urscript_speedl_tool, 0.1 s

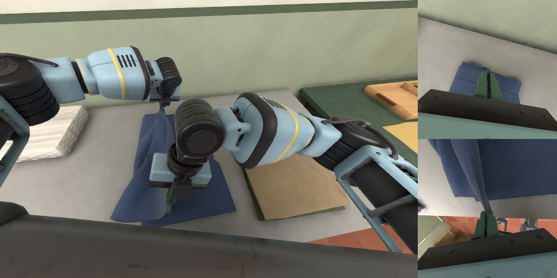R -90 348 95, -35 90 -25, 92 38 8, 2. L -203 390 501, -37 84 39, 91 26 31, 4. Base. Head 5 52. Camera 478, 0 79 62, 100 0 0

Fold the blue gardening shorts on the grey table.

speedl(in_tool([0.005, 0.127, -0.009, 0.28, 0.05, -0.04]), a=5) # right
rq_move(255) # right
speedl(in_tool([-0.012, 0.043, 0.004, 0.28, -0.02, 0.05]), a=5) # left
rq_move(255) # left
set_base([0.000, 0.000, 0.00])
set_head([0.00, 0.00])
